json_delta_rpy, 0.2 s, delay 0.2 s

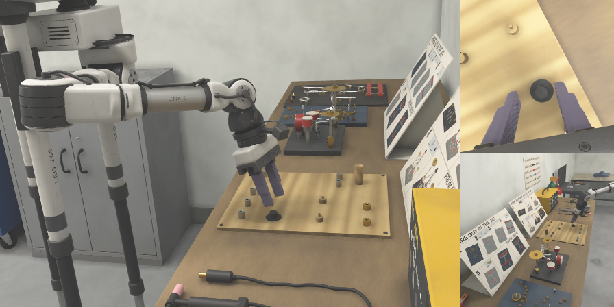R 652 -155 51, 30 -7 -95, -26 -97 -1, 42. Base. Camera 854 -1147 521, -26 90 -34, 97 25 -8

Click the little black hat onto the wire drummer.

{}
